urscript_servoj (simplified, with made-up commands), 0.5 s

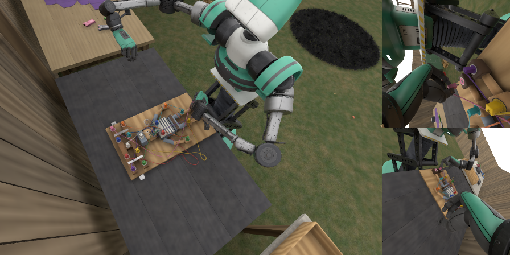R joints 75 72 -60 86 122 -95 -99, 454 -345 224, 19 8 -98, -39 92 0, 11, tips 22 31 124, 21 63 126, 5 50 120, -9 33 67, -20 34 60. L joints 62 47 -83 123 111 -60 -127, 243 -31 91, 10 -68 -73, 99 13 1, 1, tips 23 -35 124, 21 -59 126, 5 -44 116, -9 -33 67, -20 -34 60. Torso joints 281. Base. Camera 671 409 928, -34 -33 -88, -83 55 12
right: servoj([1.3077, 1.2524, -1.0498, 1.5021, 2.1262, -1.6618, -1.7350])
right: rq_move(226)
right: set_thumb([0.022, 0.031, 0.124])
right: set_index([0.021, 0.063, 0.126])
right: set_middle([0.005, 0.050, 0.120])
right: set_ring([-0.009, 0.033, 0.067])
right: set_little([-0.020, 0.034, 0.060])
left: servoj([1.0741, 0.8192, -1.4411, 2.1513, 1.9374, -1.0553, -2.2159])
left: rq_move(252)
left: set_thumb([0.023, -0.035, 0.124])
left: set_index([0.021, -0.059, 0.126])
left: set_middle([0.005, -0.044, 0.116])
left: set_ring([-0.009, -0.033, 0.067])
left: set_little([-0.020, -0.034, 0.060])
set_torso([0.281])
set_base([0.000, 0.000, 0.0000])

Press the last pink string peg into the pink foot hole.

right: rq_move(225)
right: set_little([-0.019, 0.034, 0.060])
left: servoj([1.0311, 0.8151, -1.4563, 2.1541, 1.9164, -1.0278, -2.2535])
left: rq_move(254)
left: set_thumb([0.023, -0.043, 0.122])
left: set_index([0.021, -0.051, 0.123])
left: set_middle([0.005, -0.045, 0.116])
left: set_ring([-0.009, -0.033, 0.068])
left: set_little([-0.019, -0.035, 0.060])
